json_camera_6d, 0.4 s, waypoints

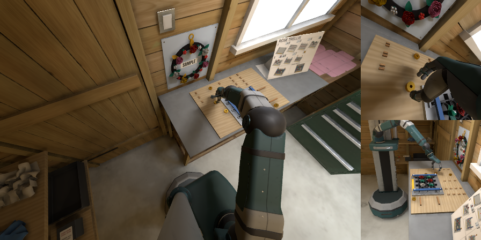R 274 -156 887, 1 46 89, 14 -88 45, 43, tips 15 18 124, 24 76 126, 7 76 125. Base. Head 63 63. Camera 1585, 0 -46 -89
{"arm": {"position": [0.274, -0.156, 0.887], "rotation": [-0.991, -0.119, 0.067, 0.137, -0.880, 0.455], "gripper": 0.043, "thumb": [0.015, 0.018, 0.124], "index": [0.024, 0.076, 0.126], "middle": [0.007, 0.076, 0.125]}, "base": [0.000, 0.000, 0.000], "head": [1.099, 1.098]}

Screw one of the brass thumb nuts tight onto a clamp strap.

{"arm": {"position": [0.272, -0.140, 0.920], "rotation": [-0.990, -0.119, 0.069, 0.138, -0.880, 0.455], "gripper": 0.044, "thumb": [0.015, 0.018, 0.124], "index": [0.024, 0.076, 0.126], "middle": [0.007, 0.076, 0.125]}, "base": [0.000, 0.000, 0.000], "head": [1.098, 1.098]}
